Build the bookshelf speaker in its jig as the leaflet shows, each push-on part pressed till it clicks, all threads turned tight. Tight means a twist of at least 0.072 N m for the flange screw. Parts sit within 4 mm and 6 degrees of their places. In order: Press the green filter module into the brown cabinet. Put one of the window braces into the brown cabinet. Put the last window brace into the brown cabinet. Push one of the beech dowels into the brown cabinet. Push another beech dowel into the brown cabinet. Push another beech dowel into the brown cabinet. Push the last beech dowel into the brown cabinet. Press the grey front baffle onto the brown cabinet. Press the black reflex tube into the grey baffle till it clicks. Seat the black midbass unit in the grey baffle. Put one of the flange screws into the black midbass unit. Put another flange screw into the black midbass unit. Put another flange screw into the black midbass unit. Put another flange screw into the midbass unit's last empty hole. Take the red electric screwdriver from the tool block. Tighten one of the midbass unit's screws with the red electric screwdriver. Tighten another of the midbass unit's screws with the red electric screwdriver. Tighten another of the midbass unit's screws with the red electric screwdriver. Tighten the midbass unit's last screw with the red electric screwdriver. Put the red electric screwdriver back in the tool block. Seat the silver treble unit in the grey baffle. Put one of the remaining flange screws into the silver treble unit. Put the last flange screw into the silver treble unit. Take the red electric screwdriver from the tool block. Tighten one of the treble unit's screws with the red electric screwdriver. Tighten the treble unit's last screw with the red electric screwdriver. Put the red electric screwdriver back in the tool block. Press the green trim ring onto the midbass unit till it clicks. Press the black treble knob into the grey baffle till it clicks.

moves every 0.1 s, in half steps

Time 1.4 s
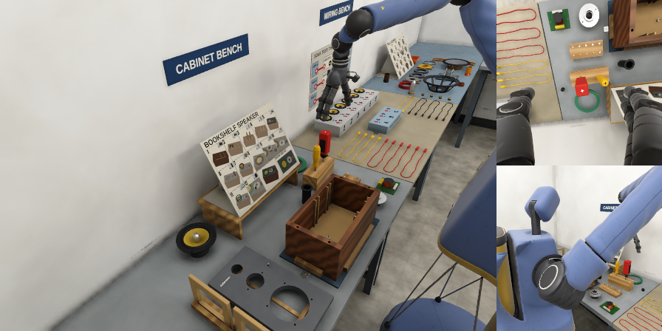C535 R583638549501600500425500434153t500408677i515590678m485590678e693535565

R499498496
R499496496
R499490496e498496502
R501480496e498486502
R501472496e497478503
R499466496e497472503
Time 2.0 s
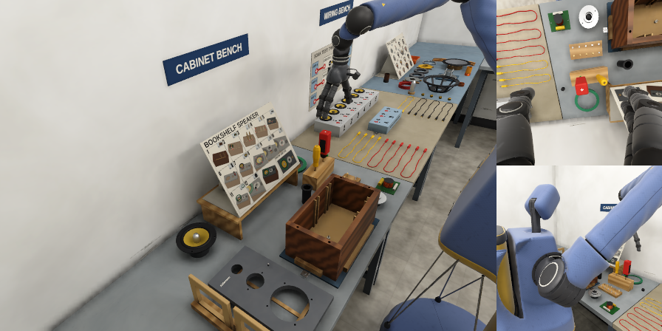C535 R583635549501600500425500434153t500408677i515590678m485590678e693532565

R500460498e497466503
R500454498e498460500
R499446496e500458498
R501448496e498460498
R501454496e497462503
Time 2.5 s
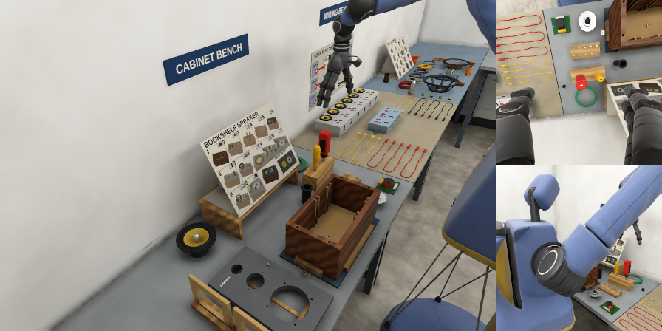C535 R583622549500600500425500434153t500408677i515590678m485590678e693520564

R499456496e497462503
R500458498e497462503
R499458496e497462503
R499456496e497462503
R499456496e497462503
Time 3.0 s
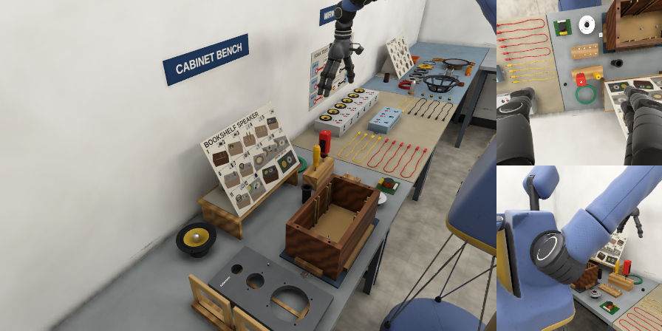C535 R583611549501600500425500434153t500408677i515590678m485590678e693509564

R501456496e498462502
R501458496e498462502
R499458496e497462503
R499456496e497460503
R499456496e497460503
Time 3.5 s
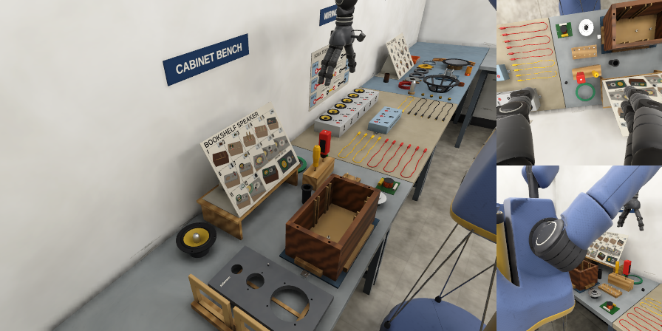C535 R583600549501600500425500434153t500408677i515590678m485590678e693498564

R501454496e497460503
R502452498e498460502
R500454498e498460502
R499458496e497462503
R499456496e497462503
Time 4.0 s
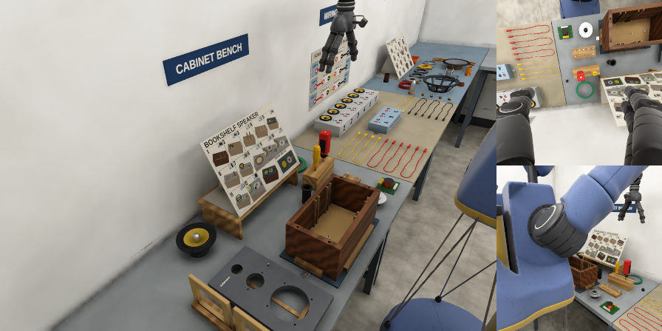C535 R583589549500600500425500434153t500408677i515590678m485590678e693486564

R499454496e497462503
R499456496e497462503
R501458496e497462503
R501458496e497462503
R499454496e497460503
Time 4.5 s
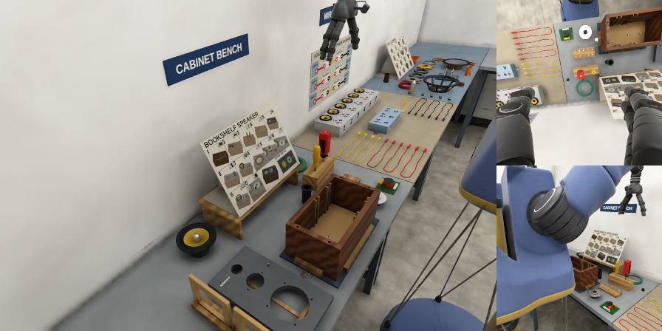C535 R583579549501600500425500434153t500408677i515590678m485590678e693475564

R499452496e497460503
R499454494e497460503
R501456494e497460503
R501454496e496460501
R499454496e498462502
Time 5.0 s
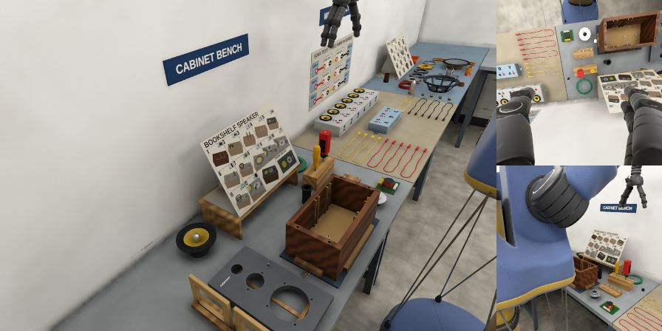C535 R583567549501600500425500434153t500408677i515590678m485590678e693464564

R499460496e497464503
R499466496e495466505
R501474496e495472507
R501482496e497484505
R499490496e497496503
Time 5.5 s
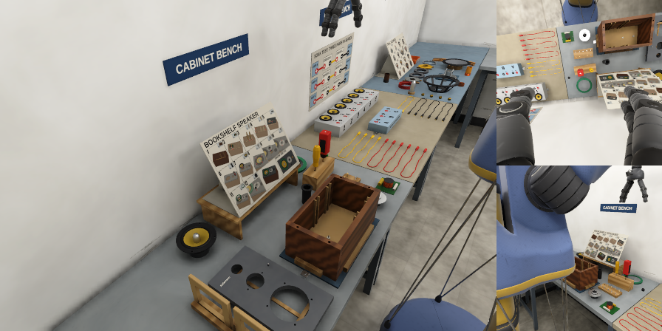C535 R583558549501600500425500434153t500408677i515590678m485590678e693455565

R499494496
hold
hold
B500501501
B498507504
B495516510
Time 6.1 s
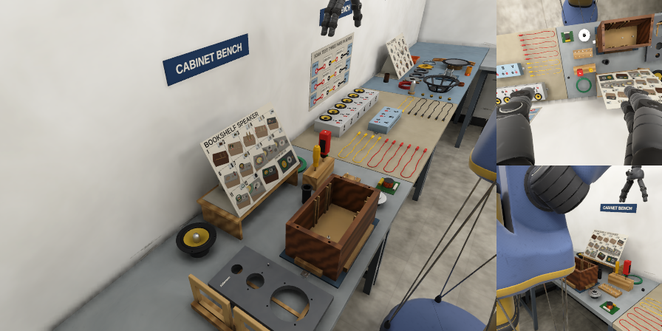C535 R582558548500600499425500434153t500408677i515590678m485590678e691455564

B493526516
B490535523
B487544528
B485552533
B483557537
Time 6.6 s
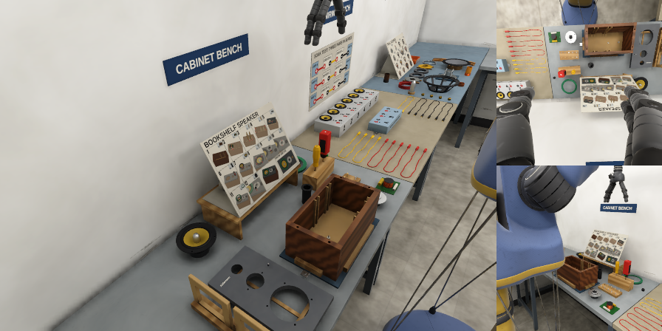C535 R563558522501600500430500428153t500408677i515590678m485590678e667455544

B481562540
B480565542
B480566543
B480565542
B481563541
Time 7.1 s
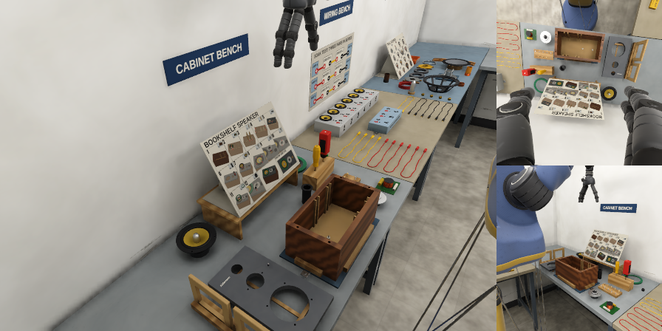C535 R530558464501600500443500418153t500408677i515590678m485590678e632455507

B482560539
B484554535
B486548530
B489539525
B491531520
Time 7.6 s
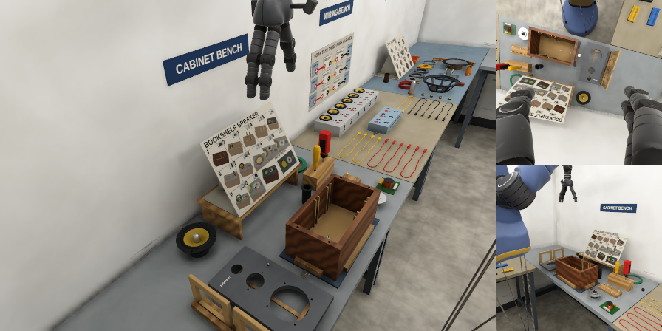C535 R513558421501600500453501412153t500408677i515590678m485590678e609455473

B494521514
B497510507
hold
hold
hold
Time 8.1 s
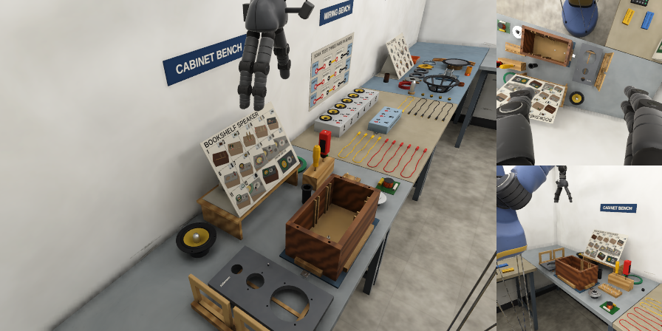C535 R509558408501600500456500410153t500408677i515590678m485590678e604455466

hold
hold
hold
hold
hold
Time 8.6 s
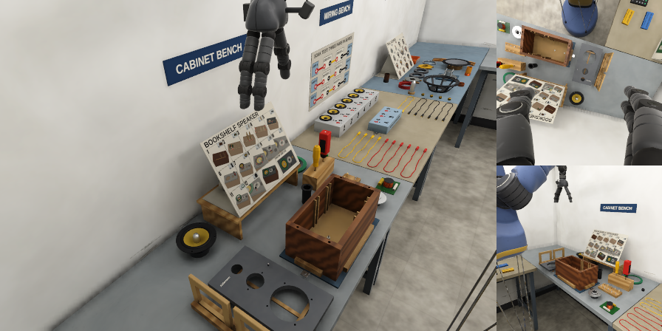C535 R509558408501600500456500410153t500408677i515590678m485590678e604455466

R520514514500498500500t500501500i500499500m500499500
R536532526t500510500i500490500m500490500
R552546539500496500500t500512500i500488500m500488500
R559554545500496500500t500510499i500489499m500489499e534526565
R565558548500496500500t500508499i500490499m500490499e539526566
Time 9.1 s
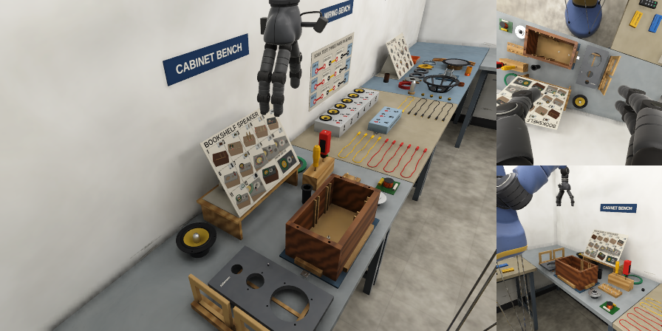C535 R519568417500600500458500409135t500420677i515578678m485578678e610459477

R565558550500494500500t500507500i500489500m500489500
R565558550500494500500t500506500i500488500m500488500
R565558550500496500500t500506500i500488500m500488500
R566558552500496500500t500507500i500488500m500488500e545532558
R566560552500494498500t500508500i500488500m500488500
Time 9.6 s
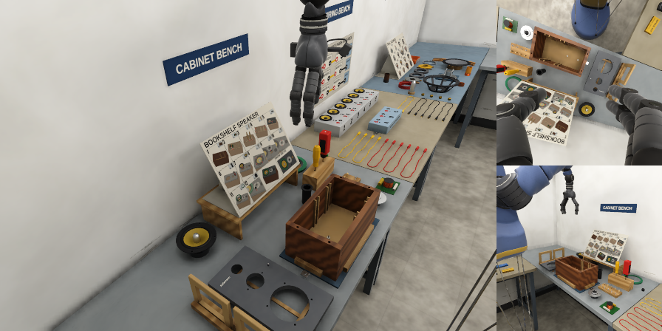C535 R534582430500600500462499407109t500430677i515561678m485561678e622467495

R567558550500494498500t500509500i500488500m500488500
R565558550502496500500t500509500i500488500m500488500
R565558550502496500500t500509500i500488500m500488500e550540553
R565560550500496500500t500510500i500488500m500488500e552540552
R565558550500494500500t500509500i500490500m500490500e554544552
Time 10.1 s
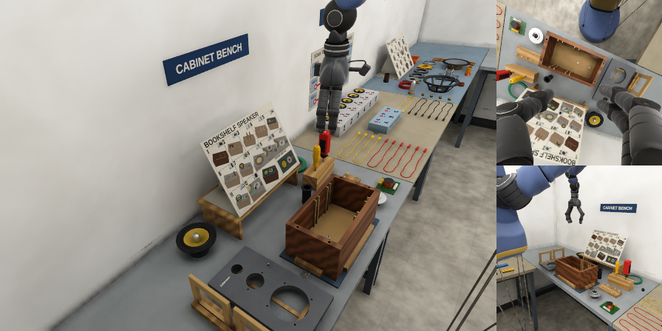C535 R553601446500600500467500406074t500445677i515541678m485541678e635477509

R566558552t500511500i500495500m500495500e556548550
R566558552502496498500t500512500i500497500m500497500e557550548
R564558552502494498500t500512500i500498500m500498500e558558551
R565560550500494500500t500502499i500496499m500496499e566584562
R565560550500494500500t500510498i500490498m500490498e571590561
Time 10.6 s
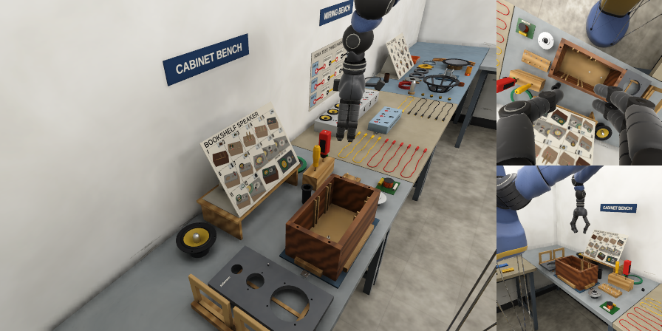C535 R569615459500600500472500404052t500460677i515535678m485535678e651492523

R566560552t500503500i500499500m500499500e571576547
R564558552502496500500t500511498i500495499m500495499e573562535
R567558550502494500500t500499501i500505501m500505501
R567556550502494500500
R565558550502496500500
